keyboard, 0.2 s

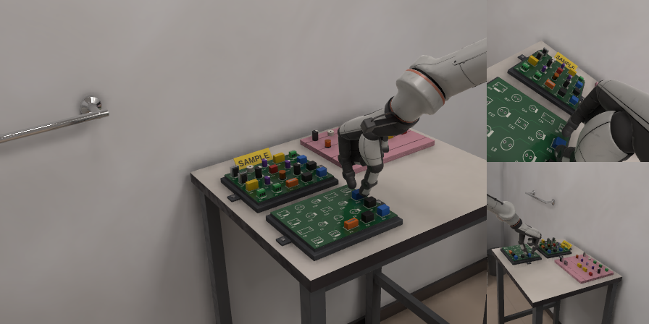R 193 600 1078, -5 100 3, -48 -5 88, 6, tips 21 48 176, 22 87 178, 9 64 89, -14 61 80, -31 60 72. Base. Camera 654, -4 44 90, 100 8 0

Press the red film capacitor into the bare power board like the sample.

> d9 r15 w16 x1 thumb 0 0 1 middle 0 -1 5 ring 1 -3 9 little -1 -2 4
